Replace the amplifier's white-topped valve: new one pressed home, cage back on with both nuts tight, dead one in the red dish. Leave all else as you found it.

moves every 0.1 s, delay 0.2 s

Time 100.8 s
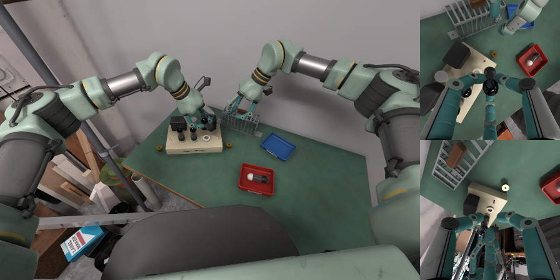C550 R524605378461592499486493401029t500478646i520511646m480511646e595550325 L495606365543590510584464460022t500518646i515491646m482490646e413558317 E494550

R519515535502515479500 L504511513496504524500
R518514534502514480500 L505513513496504524500
R517513530502513482500 L504515512496504523500
R514510526502511485500 L504517510496503518500
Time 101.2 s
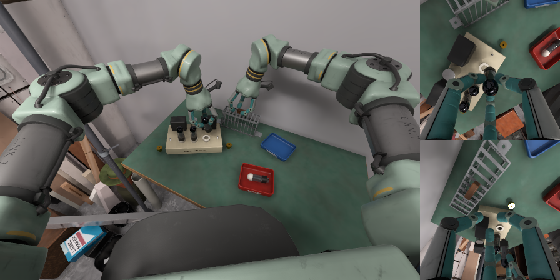C550 R530610389483598505469499405030t500477647i520511646m480511646e584546330 L495609369519598504589484457022t500518646i515491646m482490646e428549322 E494550

R512508520503509489500 L503518507498502512500
R509506515502506492500 L503517505499501506500
R507505511502504494500 L503515503
R505504507 L503510502
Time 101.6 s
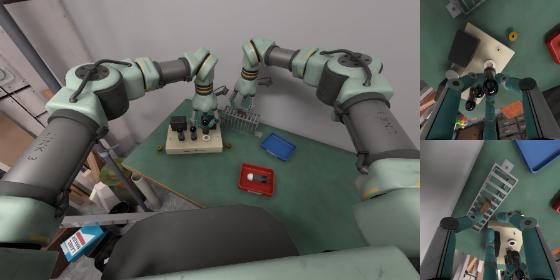C550 R534613397500600508458508409030t500477647i520511646m480511646e571546333 L494615371500600500589500455022t500518646i515491646m482490646e445547323 E494550

hold
hold
R503501502
L502501502
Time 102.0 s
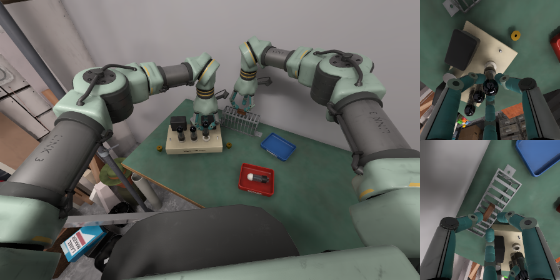C550 R535614398504600509457510410030t500477647i520511646m480511646e569546334 L495618371500600500589500454022t500518646i515491646m482490646e446549323 E494550

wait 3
L503504501499500500500
L504508502498500500500
L504511502497500499500t499481490i479513486
L504512502
L503511502
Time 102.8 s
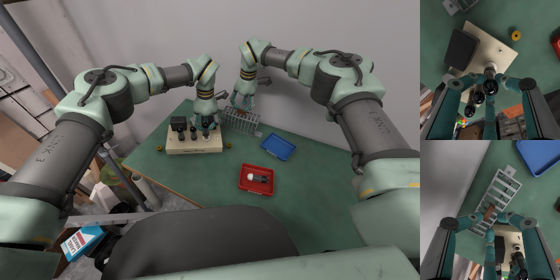C550 R535614398504600509457510410030t500477647i520511646m480511646e569546334 L495619371500600500589500454022t500518646i515491646m482490646e446550324 E494550

L503510502
hold
Lt499479489i476515484m525517484
L502504501t499477487i474516481m528518481
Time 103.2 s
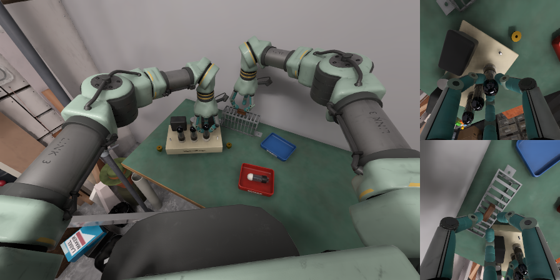C550 R535614398504600509457510410030t500477647i520511646m480511646e569546334 L495622372501600498589498454022t500518646i515491646m482490646e448552323 E494550

Lt499474485i471518478m531520478
Lt499474485
Lt499475485
Lt499475485
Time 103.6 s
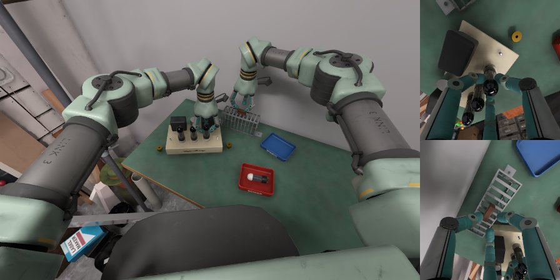C550 R535614398504600509457510410030t500477647i520511646m480511646e569546334 L495622372501600498589498454021t500518646i515491646m482490646e448552323 E494550

hold
L502506501
L502510501
L502514501
L502518501
L502518501
L502516501i470517477m531517478
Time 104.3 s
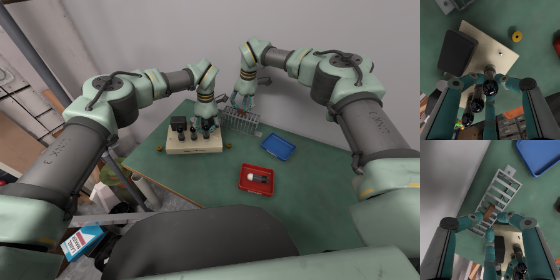C550 R535614398504600509457510410030t500477647i520511646m480511646e569546334 L495623372501600498589498455021t500518646i515491646m482490646e448553323 E494550

L502511501
L502507501
L502503501
L502500501
L502499501
hold
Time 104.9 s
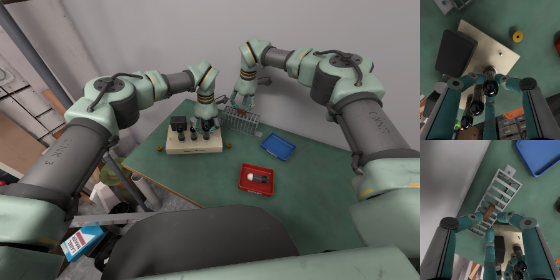C550 R535614398504600509457510410030t500477647i520511646m480511646e569546334 L495624371501600498589498454021t500518645i514491645m482489645e448553323 E494550

L502499502t500477488i473516481m529517482
Lt500482491i479513486m523514487
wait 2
L503500501t500484493i482511489m520511489
Lt500489495i487507493m514508493
Lt500496498i495503498m505503498
Lt500501500i501500500m499500500
Lt500502500i501499500m498499500
Lt500503500i502499500m498499500
Lt500504500i503498500m497498500
Lt500507500i508495500m494497500
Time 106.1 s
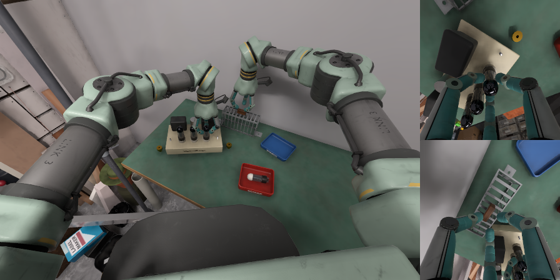C550 R535614398504600509457510410030t500477647i520511646m480511646e569546334 L495624371501600498589498454026t500520646i517490646m480488646e448553323 E494550

Lt500506500i507496500m496498500
hold
Lt500502500
hold
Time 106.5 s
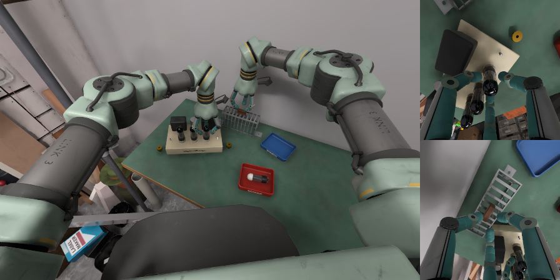C550 R535614398504600509457510410030t500477647i520511646m480511646e569546334 L495624371501600498589498454040t500528646i523486646m475486646e448553323 E494550

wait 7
L502499502
L502493502
R502502502 L502484502t500497500i497502500m503502500
R502508502499501500500 L499473501500498500500t500498499i497502499m503502499
R502515502 L494466500499495500500t500494498i493505497m507504497
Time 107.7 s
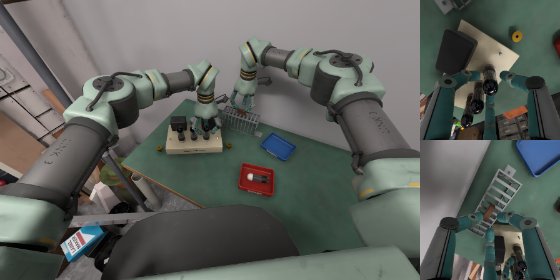C550 R535614398504600509457510410030t500477647i520511646m480511646e569546334 L495623371501600498589498454042t500529646i525485646m475486646e448553323 E494550

R502520502 L485465498499489499500t500500501i500501500m501500500
R503521502 L476467497499483498500t500497500i496502499m504502499
R503518502 L469471496499478497500t500500501i501499502m499499502e453487495
R503515502t500504500i497498500m503498500 L465474496499476496500t500498500i497501500m502501500
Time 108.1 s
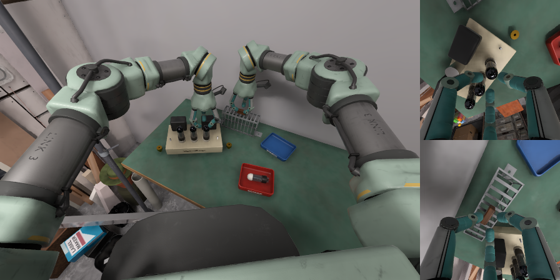C550 R535618398504600508456509411030t500477647i520511646m480511646e568548334 L492613371502600498592497460033t500525646i520489645m479488645e445546323 E494550

R502510502t500505500m504498500 L463478496499475496500t500501500i502499501m498499501
R502506502t500505500i496498500m504498500 L462482496499475496500t500500501
Rt500499500i496498500m504498500 L461486495498475496500i502499501
Rt500499500i496498500m504498500 L459491495498475496500
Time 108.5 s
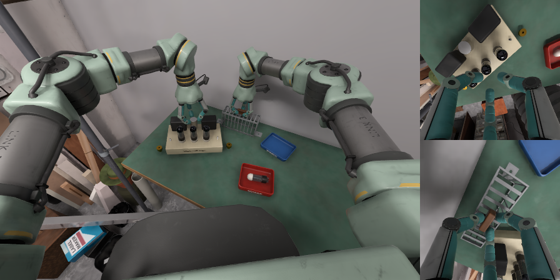C550 R535622399504600508456509411023t500481647i517510646m483510646e567551334 L479604369508600499599492489032t500525646i520488646m479488646e426542321 E494550

Ri496498500m504498500 L459496494497475496500
Ri496498500m504497500 L459502495497475496500
Ri496497500m504497500 L462509495496475496500
Ri496497500m505497500 L465515496496475496500
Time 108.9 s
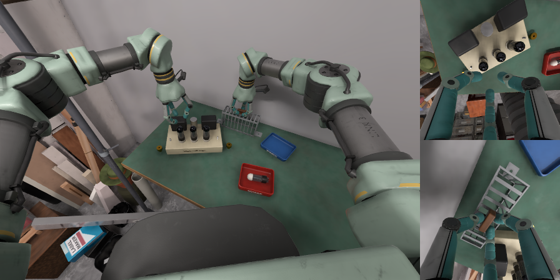C550 R535623399504600508456509411019t500479647i513508647m486508647e567551334 L467602367512599499598488513033t500524647i521488647m479488646e415542318 E494550

Ri496497500m505497500 L469521496496476496500
Ri495496499m506496499 L472526497496476496500
Ri495496499m506496499 L474530497496476496500
R502500502i495496499m505496499 L476534497496475496500
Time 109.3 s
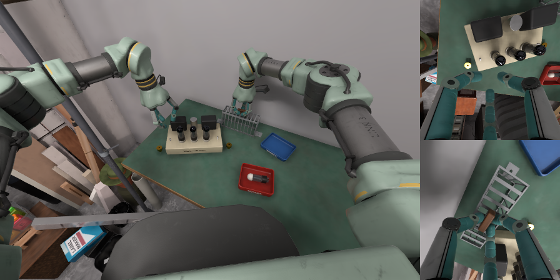C550 R535622399504600508456509411014t500479647i510506647m490507648e567551334 L456607365517599499591484539033t500524647i521488647m479488646e403546313 E494550

R502497502t500504499i497497498m504497498 L478537497495475496500
R502492502t500509497i492495495m508494494 L480539498495475495500
R502487501t500513494i487492491m513491490 L481540498495476495500
R502483501t500514494i487492491m513491490 L481540498495476496500
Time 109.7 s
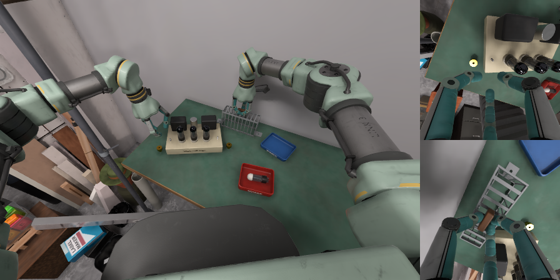C550 R535622399504600508456509411009t500478648i507505647m494505647e567551334 L447619364523597500573483566033t500524647i521488647m479488646e394557307 E494550

R502482501i487491491m514491491 L483537499495478496500
R502483502 L485532499495481497500
R502486502 L489526499496485497500
R502489502 L492519500497489498500
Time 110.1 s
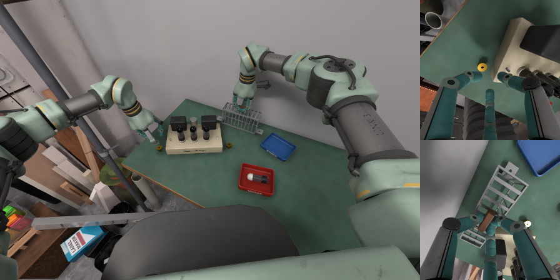C550 R535617399504600508456509411007t500479647i506504646m495505647e568548334 L441631363527596501554484582033t500524647i521488647m479488646e390566303 E494550

L495514500498492499500
L497509501499495499500
hold
L500502501499498500500
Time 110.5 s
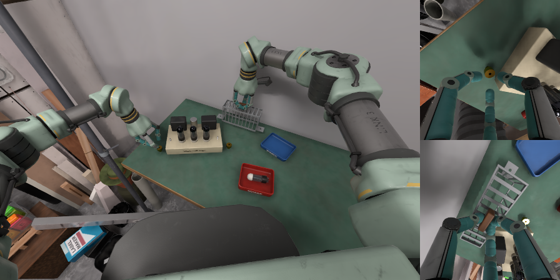C550 R535614399504600508456509411007t500479647i506504646m495505647e568546334 L439636363529596501546485588033t500524647i521488647m479488646e389569302 E494550

hold
hold
L502499501500500500500
hold
